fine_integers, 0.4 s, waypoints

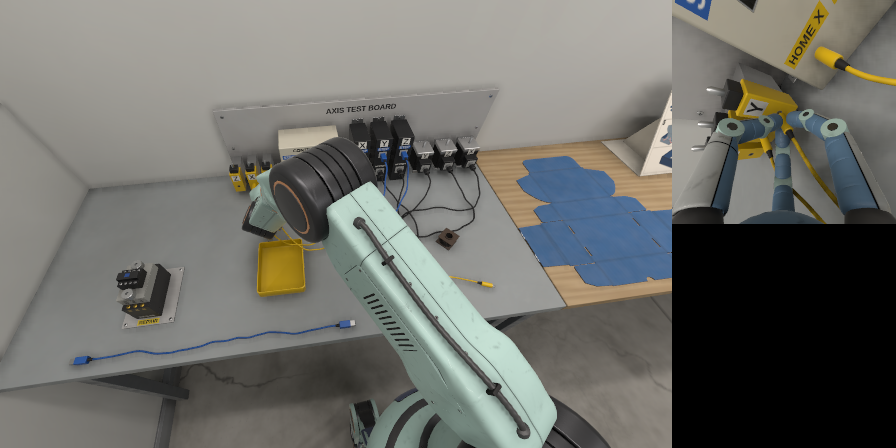R 674 321 900, 88 2 -48, -48 -2 -88, 6, tips 0 -10 144, 11 5 146, -10 4 145. Base. Head -8 54. Camera 43 200 1542, 58 -8 -81, -14 -99 0
67411,32086,89994,-15884,15380,-9191,642,0,-1040,14394,1133,529,14571,-1002,383,14518,0,0,0,-1399,9402

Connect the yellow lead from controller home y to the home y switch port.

67884,32150,89868,-15559,15291,-9474,0,0,-43,13895,-815,-471,13322,847,-517,13370,5,0,0,-1405,9400
